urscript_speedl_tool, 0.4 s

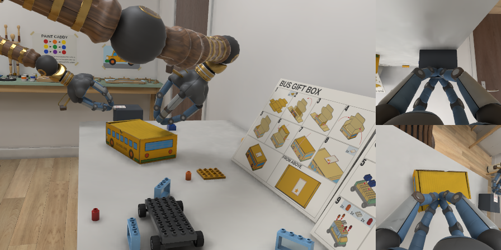R -67 242 1110, -63 77 10, 16 0 99, 5, tips 0 -12 179, 13 1 180, 1 13 180, -12 2 181. L -315 289 1494, 79 56 25, -58 59 56, 2, tips 0 8 178, 10 -2 179, -2 -13 177, -14 -1 176. Base. Camera 371, 1 23 97, 100 -6 0

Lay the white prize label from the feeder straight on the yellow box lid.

speedl(in_tool([0.000, 0.000, 0.000, 0.00, 0.00, 0.00]), a=5) # right
rq_move(255) # right
set_thumb([0.000, 0.001, -0.007]) # right
set_index([-0.013, 0.002, -0.011]) # right
set_middle([0.000, -0.010, -0.010]) # right
set_ring([0.011, 0.002, -0.012]) # right
speedl(in_tool([-0.050, -0.052, -0.049, 0.00, 0.00, 0.00]), a=5) # left
rq_move(255) # left
set_thumb([0.000, 0.002, 0.001]) # left
set_index([0.005, 0.000, 0.004]) # left
set_middle([0.001, -0.006, 0.003]) # left
set_ring([-0.003, 0.000, 0.002]) # left
set_base([0.000, 0.000, 0.000])
